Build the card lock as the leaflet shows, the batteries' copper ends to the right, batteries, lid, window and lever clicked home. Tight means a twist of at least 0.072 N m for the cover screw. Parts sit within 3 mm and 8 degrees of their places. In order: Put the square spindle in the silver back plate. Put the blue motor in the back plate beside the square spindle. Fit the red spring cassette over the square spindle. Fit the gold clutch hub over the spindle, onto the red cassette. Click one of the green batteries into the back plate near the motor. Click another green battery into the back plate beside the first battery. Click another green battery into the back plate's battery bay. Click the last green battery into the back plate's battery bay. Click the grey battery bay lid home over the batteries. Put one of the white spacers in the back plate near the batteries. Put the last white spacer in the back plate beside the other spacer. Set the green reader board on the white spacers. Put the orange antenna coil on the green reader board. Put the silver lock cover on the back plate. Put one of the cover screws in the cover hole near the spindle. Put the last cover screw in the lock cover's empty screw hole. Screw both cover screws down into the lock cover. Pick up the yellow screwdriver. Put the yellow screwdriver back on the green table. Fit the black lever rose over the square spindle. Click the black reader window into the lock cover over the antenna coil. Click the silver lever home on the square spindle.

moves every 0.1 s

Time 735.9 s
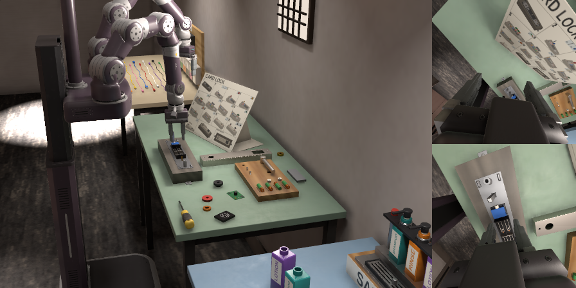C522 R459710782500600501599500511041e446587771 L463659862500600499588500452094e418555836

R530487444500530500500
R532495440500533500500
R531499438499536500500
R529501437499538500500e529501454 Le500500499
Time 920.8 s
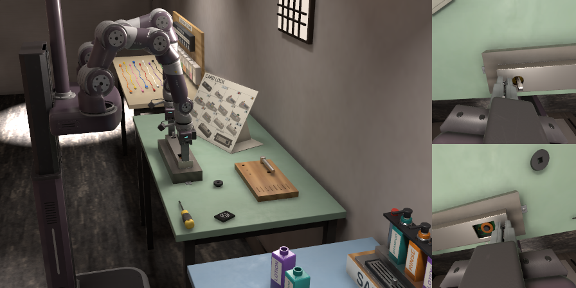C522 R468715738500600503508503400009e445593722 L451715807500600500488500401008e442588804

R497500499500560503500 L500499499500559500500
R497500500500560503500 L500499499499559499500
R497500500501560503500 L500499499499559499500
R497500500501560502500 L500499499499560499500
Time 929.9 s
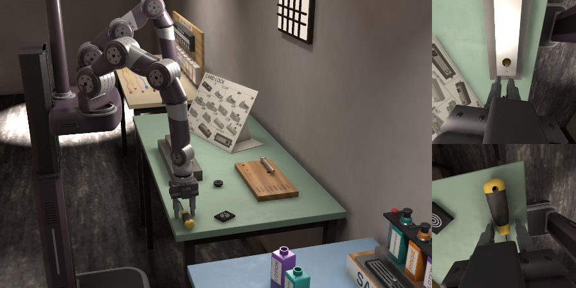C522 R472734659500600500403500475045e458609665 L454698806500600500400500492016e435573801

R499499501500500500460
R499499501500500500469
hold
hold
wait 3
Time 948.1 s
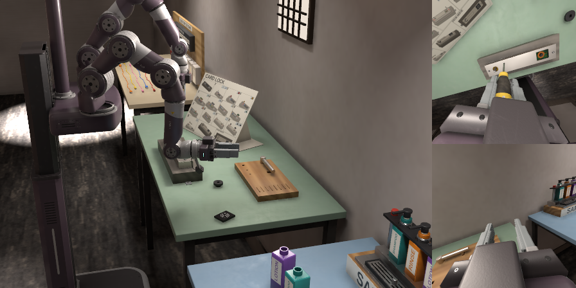C522 R520682681600500491491500400047e457614687 L463671792501600499485499401031e421557789

L480505546501463501500
L485509532501475500500
L491511518501485500500
L496507507
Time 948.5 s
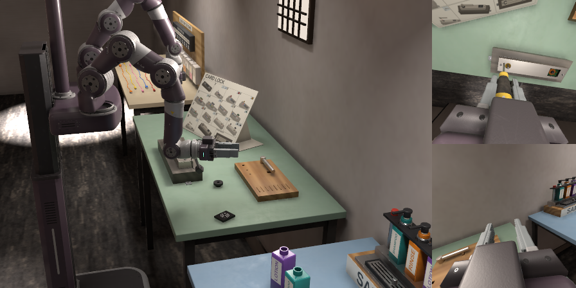C522 R520682682600500491491499400047e457614687 L456675806500600500525500403031e421558797

L499502502500498500500
hold
hold
L498499501
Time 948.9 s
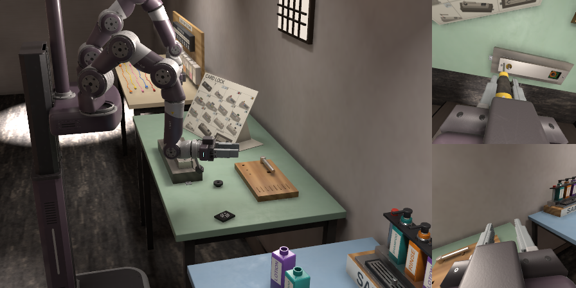C522 R520682681600500491491500400047e457614687 L456676807500600500527500404031e421559798

L496499501
L495500500
L494501500
L493501500
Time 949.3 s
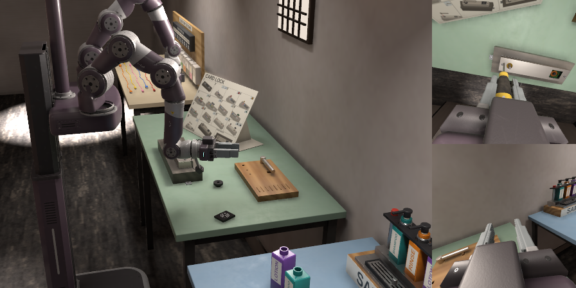C522 R520682681600500491491500400047e457614687 L455676807500600500527500404031e421558798

L493500501
L494500501
L494501500
L494502500
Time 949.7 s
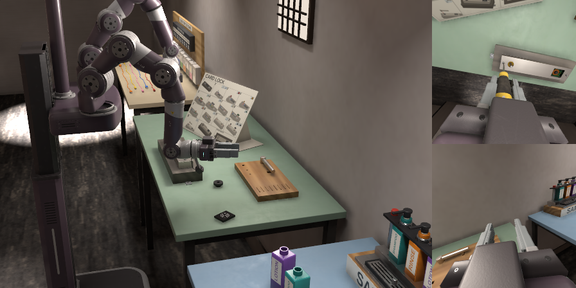C522 R520682681600500491491500400047e457614687 L453677807500600500527500404031e420558798

L495503501
L496503501
L498504500
L499504500
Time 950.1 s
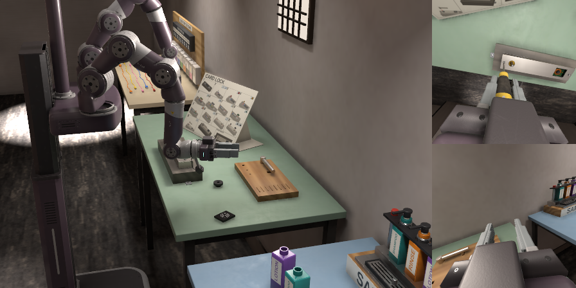C522 R520682681600500491491500400047e457614687 L451678807500600500527500404031e421559799

L499503500
L498503500
L498499500
hold
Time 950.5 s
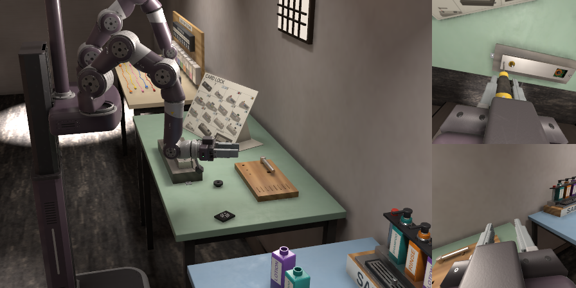C522 R520682681600500491491500400047e457614687 L451679807501600500527500404031e421559799

hold
hold
L499499500
hold
L499500500500504500500
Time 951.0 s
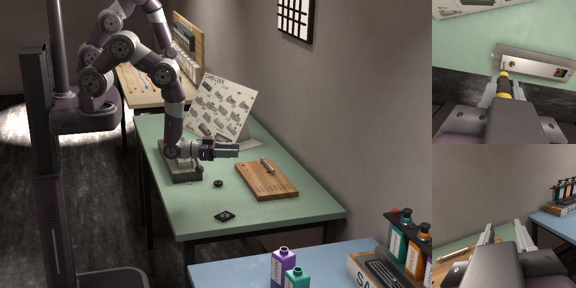C522 R520682681600500491491500400047e457614687 L451679807500600500527500404031e421559799

L498501500500512500500
L498502499500518500500
L498503499500520500500
L499503500499520500500
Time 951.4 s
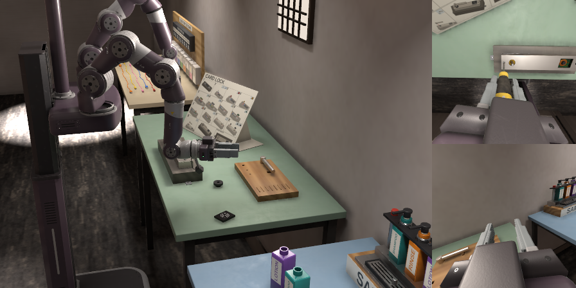C522 R520682681600500491491500400047e457614687 L451679807501600501505501400031e422559798

L499503500499520501500
L498502500499520500500
L498502500500520500500
L498502500500520500500
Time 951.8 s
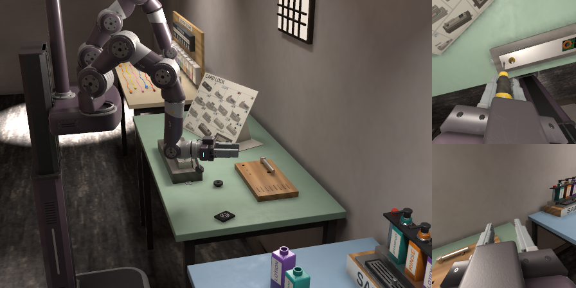C522 R520682681600500491491500400047e457614687 L451680807500600500476500403031e422560799

L498502500500520500500
L498502500499520500500
L498503500499521500500
L498503500500521500500
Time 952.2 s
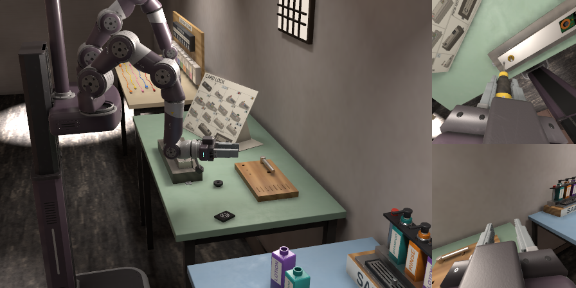C522 R520682681600500491491500400047e457614687 L451680807500600500452500412031e422560799

L498503500500520500500
L498502500500517500500
L499499500500497500500
hold
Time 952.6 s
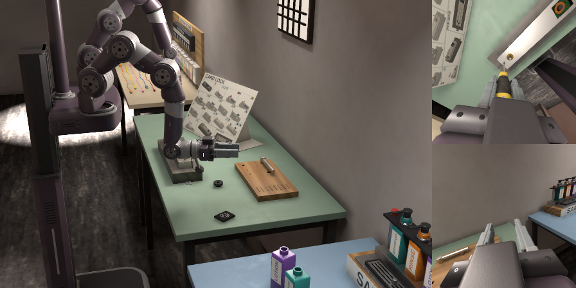C522 R520682681600500491491500400047e457614687 L451680807500600500434501425031e421560799

hold
hold
hold
R499499512500497500500 L500489500
R500500526500494500500 L504480499
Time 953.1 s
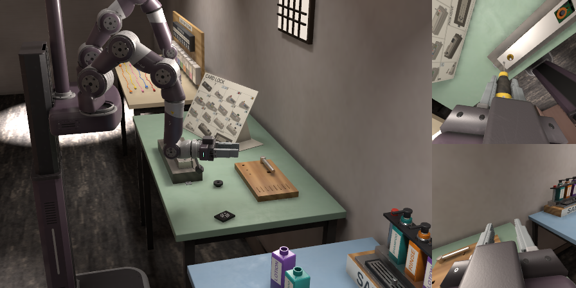C522 R520682683600500492492500400047e457614688 L452678807500600500440501420031e420559798

R499499542500491500500 L517477493501499499500
R497499554500488500500 L531479487502498498500
R494500562500485500500 L541484484503498498500
R491500566500484500500 L541490484503499498500
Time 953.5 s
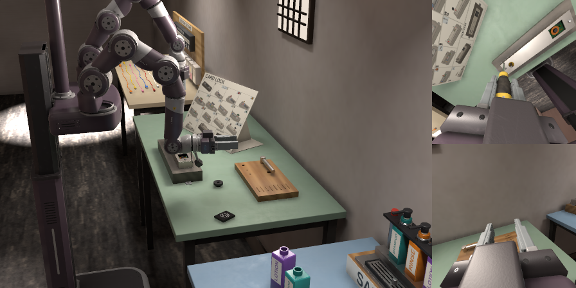C522 R519682704600500508508500400047e457614699 L463670802502600503442504419031e420557793

R486500567500483500500 L531499488
R482499567500483500500 L517506493501500498500
R477499566500483500500 L506506497
R473499565500483500500
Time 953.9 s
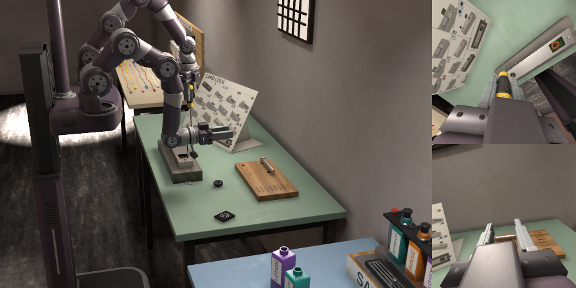C522 R512682732595500531531500405047e454614713 L473671799503600506442507419031e425561790

R470500563500483500500
R468500561500483500500
R464500559500483500500
R461499557500483500500
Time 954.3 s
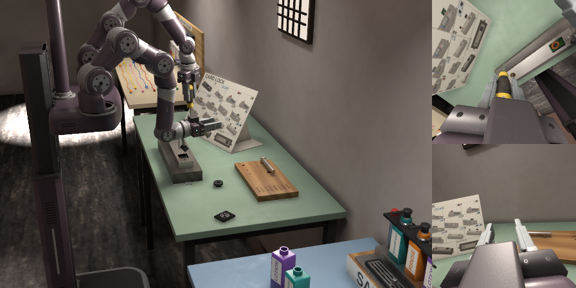C522 R499682758585500552552500415047e447614726 L473671799504600506442507419031e425561791

R458499555500483500500
R455499553500483500500
R452499549500483500500
R452499545500483499500
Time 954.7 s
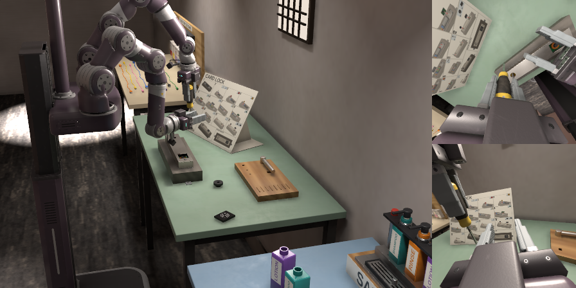C522 R481682780571501571571500429047e438614737 L473671799504600506442507419031e425561791

R457500537500485499500
R466500529500488500500 L499499499
R487499526
R506499525
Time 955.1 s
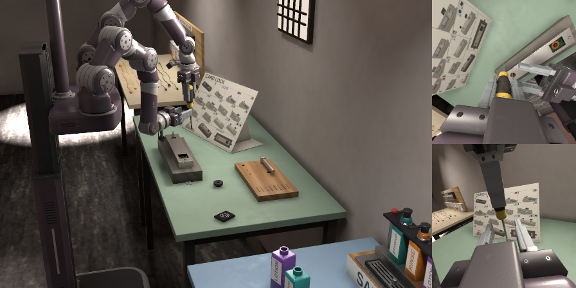C522 R467682792559500581581500441047e431614743 L473671799504600506442507419031e425561791

R513499521500499500500
R511499515 L499500499
R506499507 L499503499
L499507499
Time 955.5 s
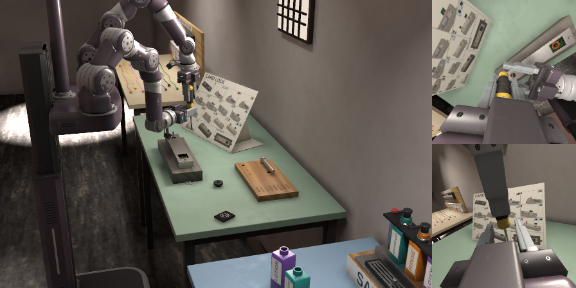C522 R472682801558500582582500442047e432615745 L473672799504600505442507419031e426561791

L499506499
R499499499500500500460 L499504499
R499499499500500500460 L499502499
R499499499500500500462
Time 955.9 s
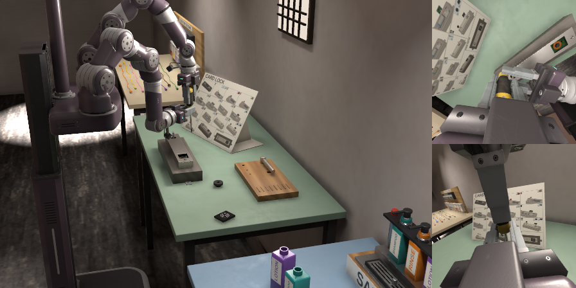C522 R472682801558500582582500442027e432615745 L473674799504600505442507419031e427562791

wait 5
R499499498
hold
hold
hold
L499499500500500500515
hold
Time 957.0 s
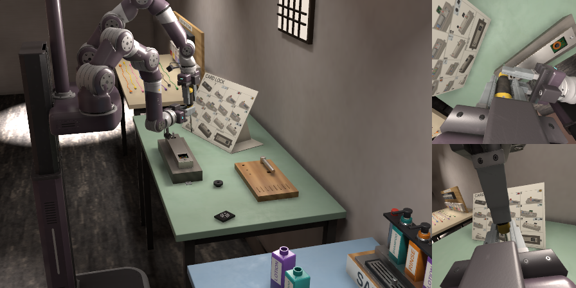C522 R472682801558501582582500442026e433615745 L473674799504600505442506419046e427562791

hold
hold
L499496499
L499490499
L499486499
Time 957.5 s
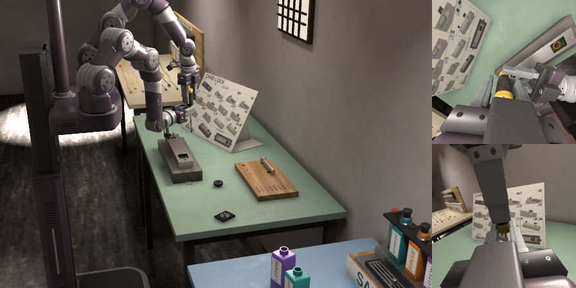C522 R472682801558501582582500442026e433615745 L473672799504600505442506419046e426562791

L499484498
L499484498
L499484499
L499484499
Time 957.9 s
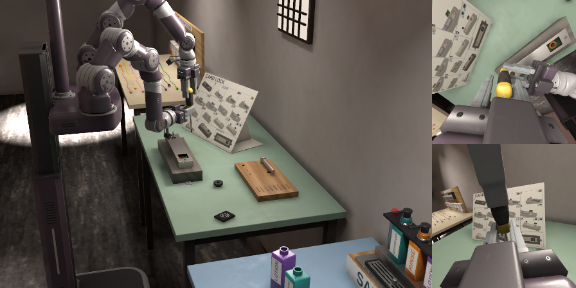C522 R472682801558501582582500442026e433615745 L473666799504600505442506419046e422558790

L499484499
L499484499
L499484499
R505498495500502500500 L499484499
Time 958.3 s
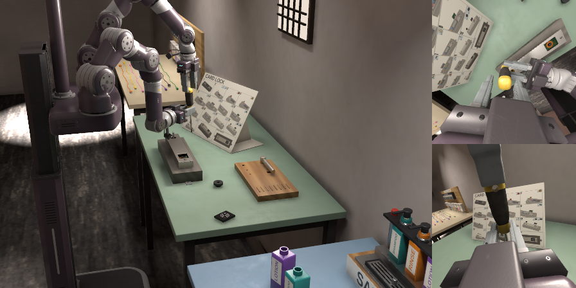C522 R472682801558501582582500442026e433615745 L472659799504600505442506419046e419556790

R515497488500504500500 L500485499
R528495478500507500500 L500489499
R541492468501511500500 L499495499
R549491459503514502500 L499498499
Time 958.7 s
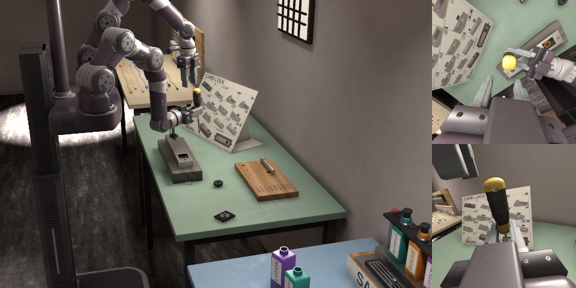C522 R484681793566500575575500434026e438613740 L473655799504600505442506419046e417554790

R551490453505516505500
R549490448508516507500
R546491445510516508500
R542499443509516511500
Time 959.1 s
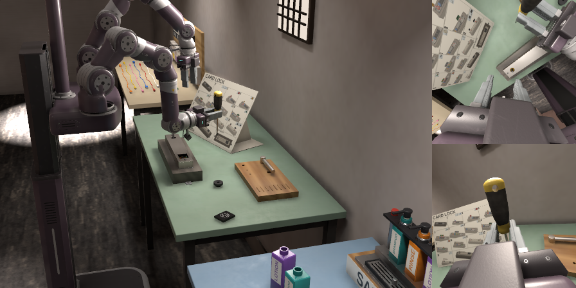C522 R505677772581501559559514420026e447610729 L473655799504600505442506419046e417554790

R538511441505516515500
R533522439503517519500
R527528437503517521500
R520529436503518522500
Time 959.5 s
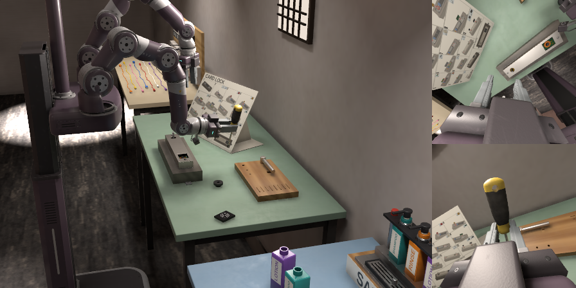C522 R520685747590519540533531411026e454607718 L473655799504600505442506419046e417554790

R513531434503518523500
R507531433504519523500
R500532433505519524500
R492532434505520524500
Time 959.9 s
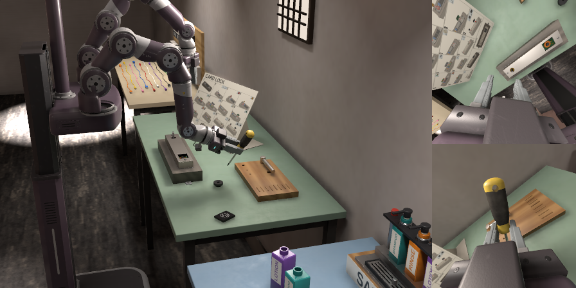C522 R524699719586547518496541409026e459604705 L473655799504600505442506419046e417554790

R484532435506521524500
R477531437507522525500
R470530438507523525500
R463528441508524525500
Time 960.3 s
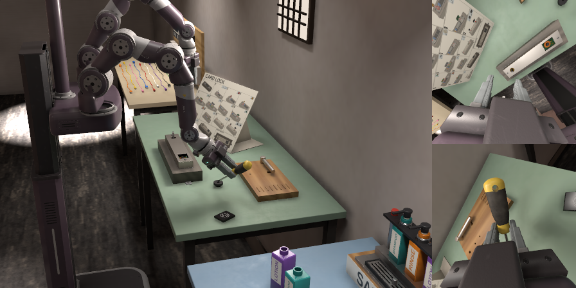C522 R516712692567574500455541421026e461602692 L473655799504600505442506419046e417554790

R456526445509526525500
R449523450509526526500
R443520455509526526500
R440516460509524526500
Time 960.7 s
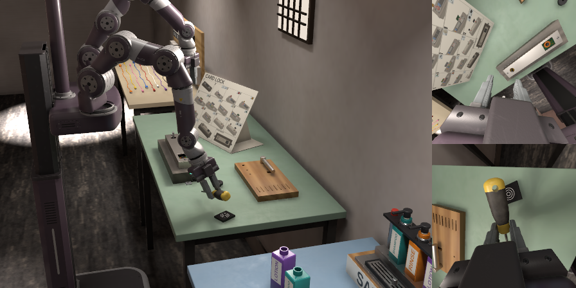C522 R496722670534594493418526450026e460601678 L473655799504600505442506419046e417554790

R438513466509520526500
R444511475507515522500
R460511484505510515500
R477512492504506509500
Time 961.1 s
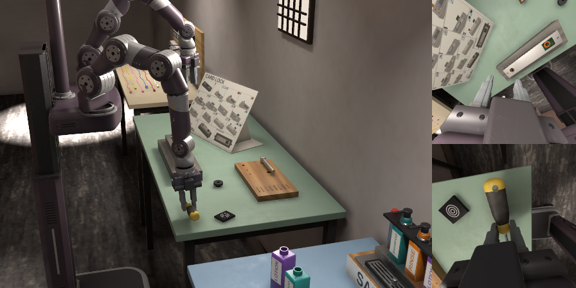C522 R475728659504600498404503472026e459602666 L473655798504600505442506419046e417554790

R490511498
R497509500
R499508501
R499506501
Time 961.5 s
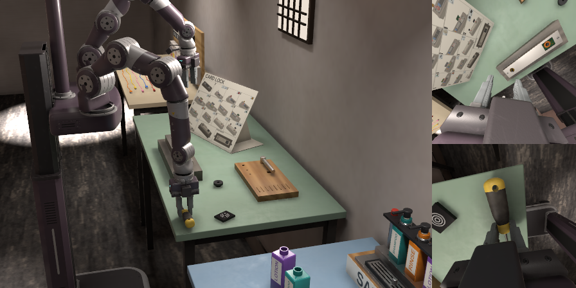C522 R472732658500600500403500474026e459607664 L473655799503600505442506419046e417554790

hold
hold
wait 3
R499499501
R499499502
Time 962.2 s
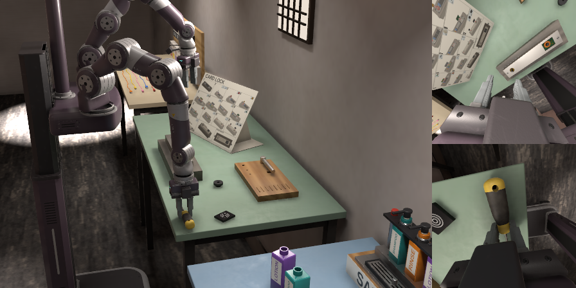C522 R472733658500600500403500474026e459608664 L473655799503600505442506419046e417554790

hold
hold
hold
R499499501500500500518 L493494508500497500500
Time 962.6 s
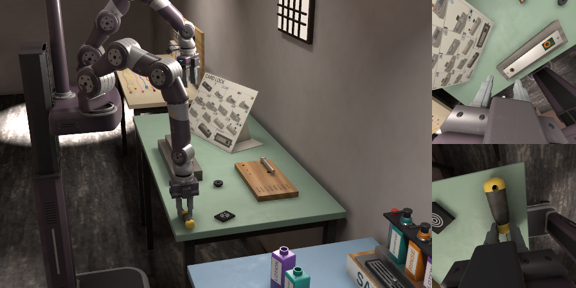C522 R472733659500600500403500474026e459608664 L473655799503600505442506419046e417554790

R499497501 L485489516499494500500
R499487501 L473491529499489500500
R500475503500498500500 L463497540499485501500
R507469516500489500500 L457500547498482501500
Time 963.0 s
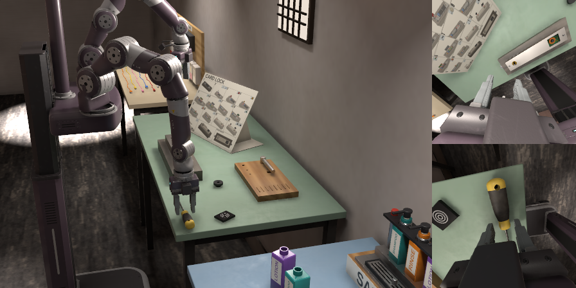C522 R473728659500600500404500473044e459603665 L463652809503600504455505411046e409550794

R515470532500478500500 L455501549498479501500
R524480548500466500500 L455503550498478501500
R529491557500458500510 L456504549498478501500
R531497561500452501500 L458505547499481501500
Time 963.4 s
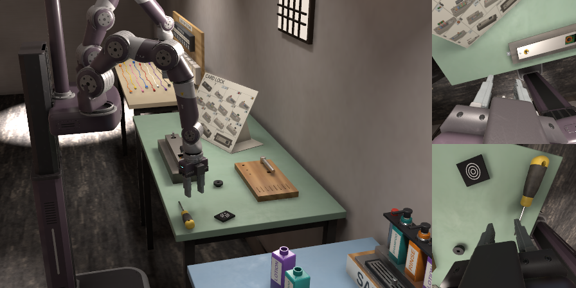C522 R482720677500600500425500434044e462596680 L444653830501600501484501401046e401548803

R531498561500450500500 L462508541499484501500
R530498561500450500500 L472512528500488501500
R531498560501451500500 L483514516500493501500
R529501557501456500500 L492509507501497501500
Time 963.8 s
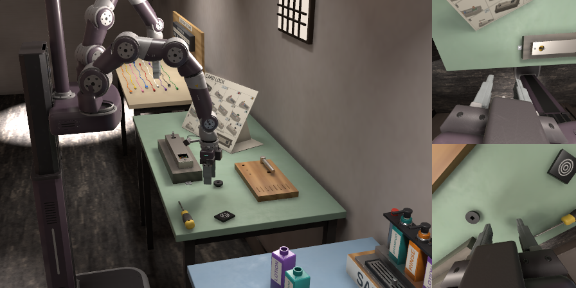C522 R495719702500600499487499401054e466599700 L433658843501600499502499400046e398550810

R526504551501463500500
R519507538501474500500
R511509523501484500500 L499499499
R505507510501492499500
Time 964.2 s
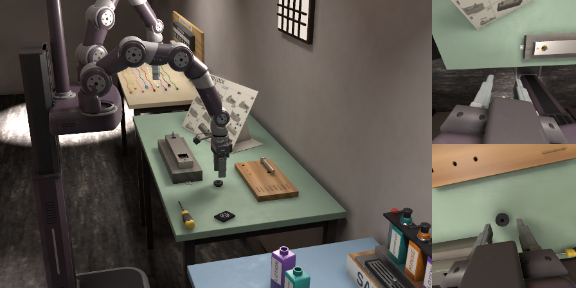C522 R503722719499600499527499404054e468606710 L432659844500600500502500400046e399550811

hold
hold
hold
hold
hold
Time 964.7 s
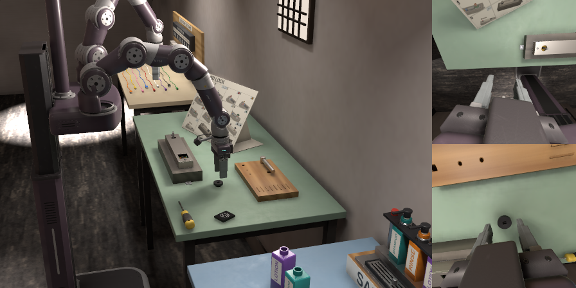C522 R504722720500600500530500404054e468606711 L432659844500600500502500400046e399550811

R499500499 L500499498
R499500498
hold
hold
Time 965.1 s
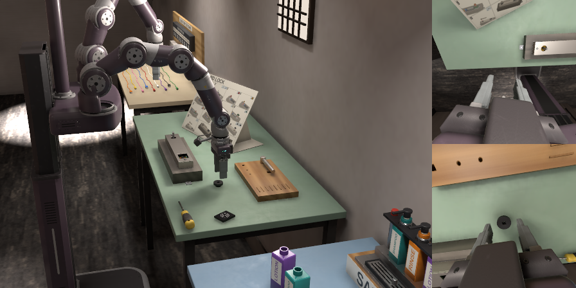C522 R504723719500600500530500404054e468607710 L432659843500600500502500400046e399550811

hold
R495506499500498500500
R492512499500496500500
R492517499
